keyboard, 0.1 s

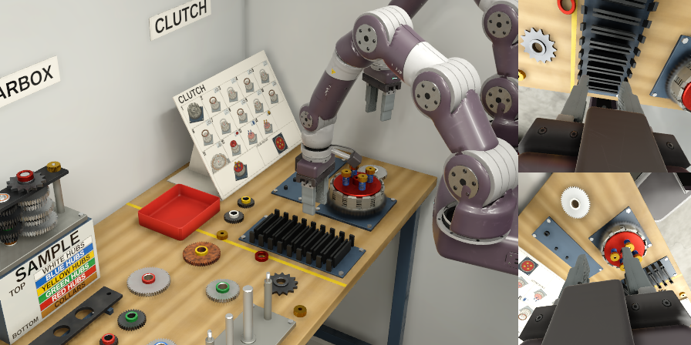R 304 781 1678, -1 100 -1, 50 0 -87, 50. L 128 884 1402, 1 100 0, 53 0 84, 45. Base. Camera 1019, 0 50 87, 100 0 0

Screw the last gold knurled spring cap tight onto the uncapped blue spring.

-
